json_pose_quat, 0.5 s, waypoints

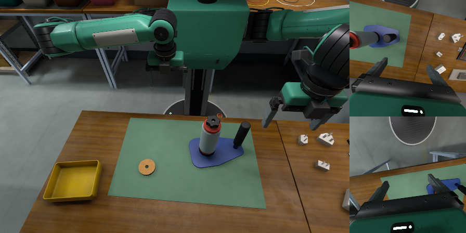R 402 -135 166, 0 0 -100, 0 100 0, 110. L 607 207 227, 0 0 -100, 0 100 0, 110. Base. Camera 910 -55 621, -61 -7 -79, -8 100 -3
{"right": {"position": [0.402, -0.135, 0.166], "rotation": [0.002, -0.001, -1.000, 0.000], "gripper": 0.110}, "left": {"position": [0.607, 0.207, 0.227], "rotation": [0.001, 0.000, -1.000, 0.000], "gripper": 0.110}, "base": [0.000, 0.000, 0.000]}

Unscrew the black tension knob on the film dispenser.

{"right": {"position": [0.422, -0.117, 0.183], "rotation": [-0.001, -0.264, -0.965, 0.007], "gripper": 0.100}, "left": {"position": [0.584, 0.210, 0.221], "rotation": [0.045, -0.241, -0.969, -0.015], "gripper": 0.101}}
